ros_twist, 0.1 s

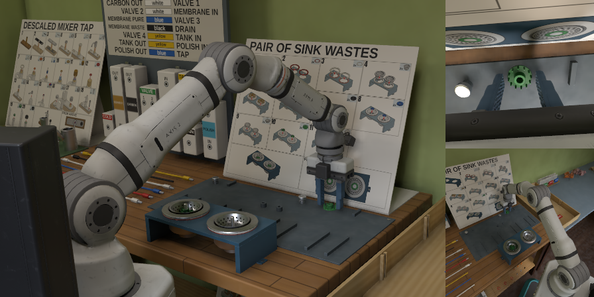R 634 -367 18, 1 0 -100, -40 -92 0, 44. Camera -828 -525 618, 92 27 -29, 27 -96 -5

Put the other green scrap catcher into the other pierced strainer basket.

twist: {linear: {x: 0.003, y: 0.001, z: -0.006}, angular: {x: 0.00, y: 0.00, z: 0.00}}
gripper: {position: 0.038}
